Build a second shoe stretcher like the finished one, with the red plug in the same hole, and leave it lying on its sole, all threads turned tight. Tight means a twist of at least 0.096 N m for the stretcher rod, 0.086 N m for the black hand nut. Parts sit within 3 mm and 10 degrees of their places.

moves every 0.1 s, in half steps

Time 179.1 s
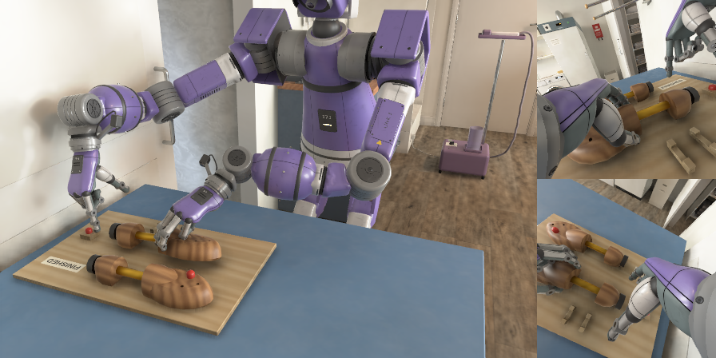C524 R410614465534590527468538413073t515487623i516606624m506544575r490540566e427573542 L445627453454588490541531586055t516490624i524420625m506418625r490457555e553598470

hold
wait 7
Lt506443477
hold
hold
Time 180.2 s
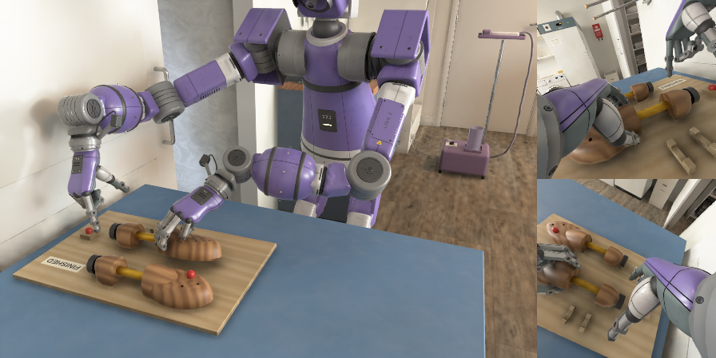C524 R410614465534590527468538413073t515487623i516606624m506544575r490540566e427573542 L445627453454588490541531586055t515490624i524420625m506418625r490457555e553598470

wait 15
Lt506443477
hold
hold
hold
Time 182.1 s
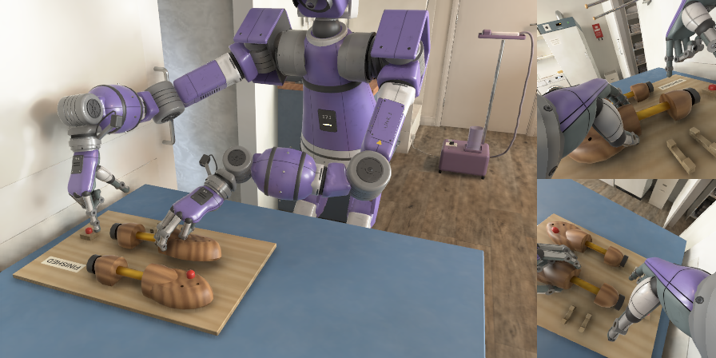C524 R410614465534590527468538413073t515487623i516606624m506544575r490540566e427573542 L445627453454588490541531586055t514490624i524420625m506418626r490457555e553598470

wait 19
Rt500504501i500490502
R500504500t500509502i500485502
R500508500t500511501i500484501 L503498501500498500500
R501510502498498501500t499513500i499488500
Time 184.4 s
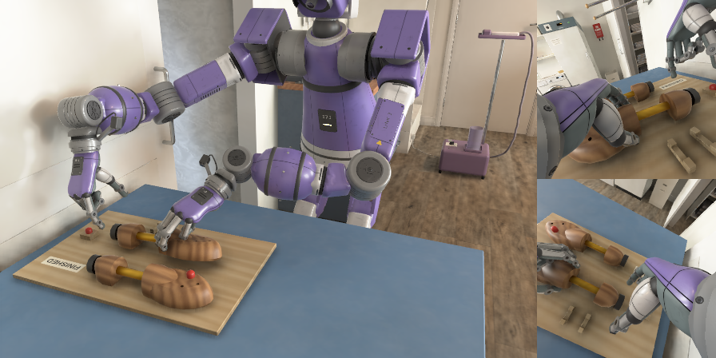C524 R410614465534590527468538413057t515496625i516591626m506544575r490540566e427574542 L446628453454588490541531586055t514490624i524420625m506418626r490457555e553598470

R503512501t500511500i500488500 L500498500503498501500
R500516500t500511500i500495500
R500520500499500498500t500511500i500495500
R501520502t500503500i500497500 L500498500502500499500
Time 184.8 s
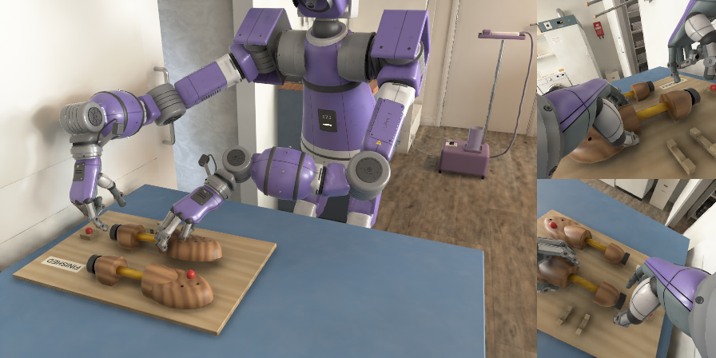C524 R410618465534590526469537412036t515511625i515581625m506544575r490540566e427575542 L446628453455589491540530587055t514490624i524420625m506418626r490457555e553598470

R503518501498500501500t500508500i500489499m500500497r500500498
R502520499t500502500i500499500m501500500r501500500 L502498499
R500522500498500501500t500506500i500495500m501500500
R501522502497500499500t500499500i500505500m500500501r500500501
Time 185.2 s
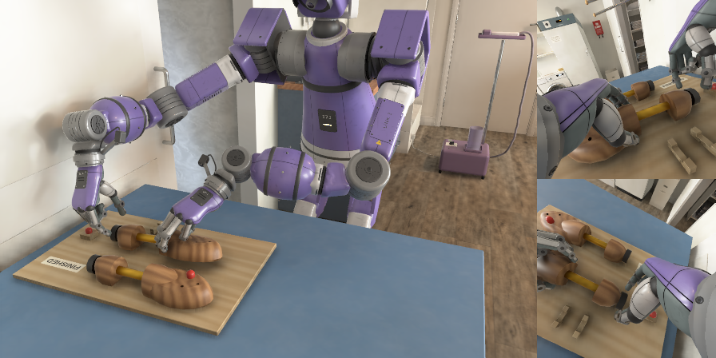C524 R410623465533591525469536412029t515516625i515575625m507544574r491540566e428577543 L446628452455589491540529587055t514490624i524420625m506418626r490457555e553598470

R501520502t500499500i500503500 L501496502501500502500
R500520500
R502518499498500501500 L500498500
R503516501
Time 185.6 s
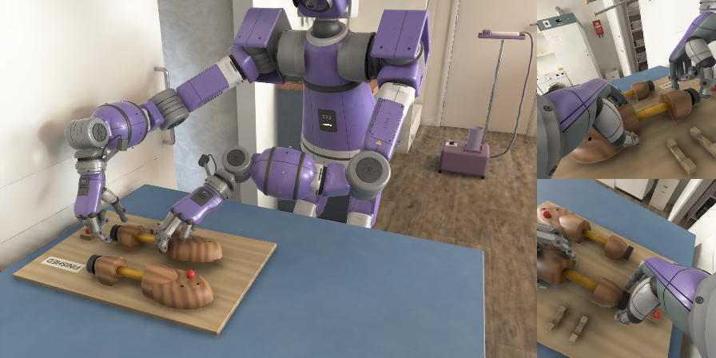C524 R410627465533591524469535412032t515514625i515579625m506544574r490540566e429579543 L446628452455589491540529587055t514490624i524420625m506418625r490457555e553598470

R501514502
R500512500
R500508500
R500504500
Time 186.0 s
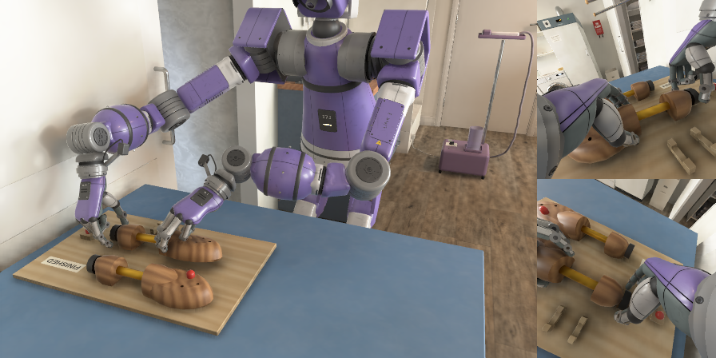C524 R410630465533591524469534411032t515514625i515579625m506544574r490540566e429580543 L446628452455589491540529587055t514490624i524420625m506418625r490457555e553598470

R500502500
hold
hold
R501498502498500501500t500501500
R501496502t500508499i500493499
